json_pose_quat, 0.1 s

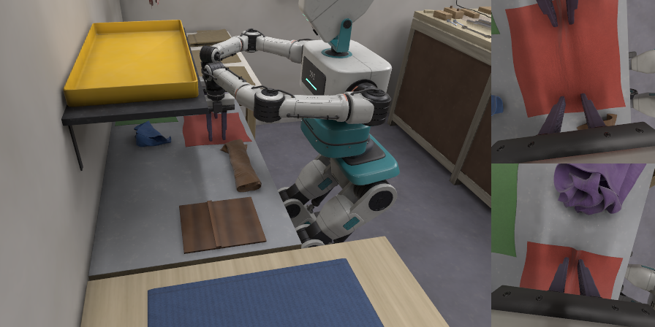R 461 -270 14, 0 0 -100, -100 2 0, 23. L 468 -91 14, 0 0 -100, -100 2 0, 39. Base. Camera 657 1172 756, -19 -80 -56, -97 22 1
{"right": {"position": [0.461, -0.270, 0.014], "rotation": [0.002, -0.702, 0.713, 0.000], "gripper": 0.023}, "left": {"position": [0.468, -0.091, 0.014], "rotation": [0.001, -0.701, 0.713, -0.001], "gripper": 0.039}, "base": [0.000, 0.000, 0.000]}

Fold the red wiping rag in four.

{"right": {"position": [0.461, -0.270, 0.012], "gripper": 0.019}, "left": {"position": [0.468, -0.091, 0.011], "rotation": [-0.001, -0.701, 0.713, 0.001], "gripper": 0.029}}
